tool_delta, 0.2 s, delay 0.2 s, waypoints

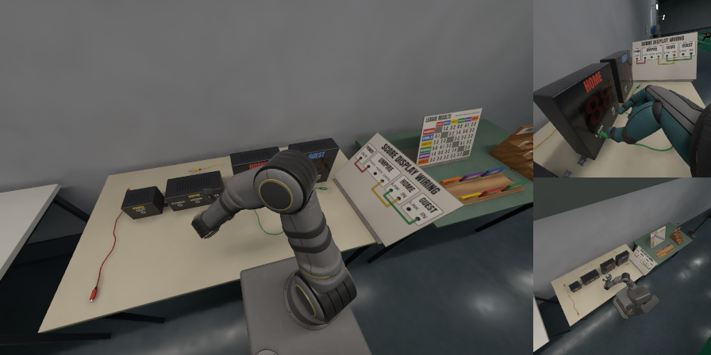R -103 563 409, -18 58 79, 97 0 23, 17, tips 13 18 104, 13 60 106, 5 36 62. Base. Head -14 49. Camera 758, 0 76 66, 100 0 0

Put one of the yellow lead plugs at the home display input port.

R500499500500500500499t500500500i500500499m500500499 B523535500 E505499
